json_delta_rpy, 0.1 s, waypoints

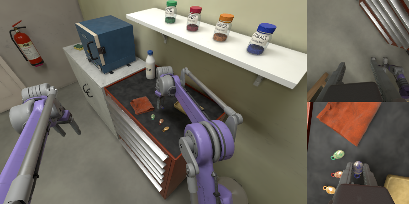R 631 -53 956, 5 5 -100, 76 -65 1, 22. L 395 356 1043, 5 1 -100, 10 -99 0, 55. Camera 38 -1 1603, 69 -1 -72, -2 -100 0

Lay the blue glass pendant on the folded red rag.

{"right": {"position": {"x": 20.8, "y": 49.5, "z": -2.5}, "rotation": {"roll": 1.0, "pitch": -0.8, "yaw": -2.3}, "grip": 0.20}, "left": {"position": {"x": 0.5, "y": 0.1, "z": -0.4}}}
